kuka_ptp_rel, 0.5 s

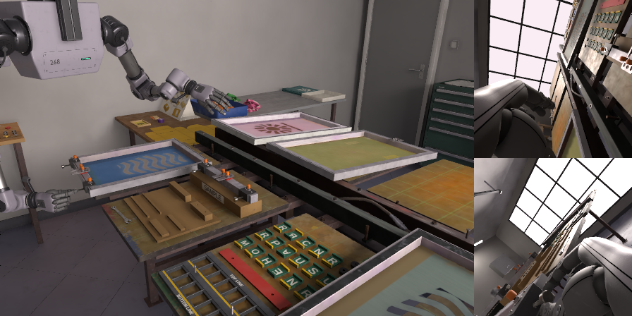R joints -34 6 56 151 -77 -80, 90 -86 11, 36 93 0, 93 -36 9, 3, tips 14 34 124, 21 59 126, 5 44 72, -11 40 64, -27 38 58. L joints -24 35 132 -11 -51 4, 427 413 282, 42 53 -74, -90 36 -26, 96, tips 15 12 123, 26 -105 124, 5 -106 125, -16 -106 122, -40 -102 103. Torso joints 707. Base. Camera 1378 -776 668, -54 76 -36, 81 58 0

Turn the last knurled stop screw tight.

R: PTP_REL {A1 -13.32, A2 -0.29, A3 30.38, A4 -26.17, A5 31.79, A6 55.97}
R: GRIP(0.0)
R: SET_thumb({thumb_x 0.7, thumb_y 2.4, thumb_z -0.7})
R: SET_index({index_x 0.0, index_y -1.0, index_z -0.4})
R: SET_middle({middle_x 0.0, middle_y 0.1, middle_z -4.3})
R: SET_ring({ring_x -0.1, ring_y 0.1, ring_z -3.9})
R: SET_little({little_x 0.0, little_y 0.0, little_z -2.5})
L: PTP_REL {A1 -0.03, A2 0.07, A3 0.02, A4 -0.01, A5 0.00, A6 0.08}
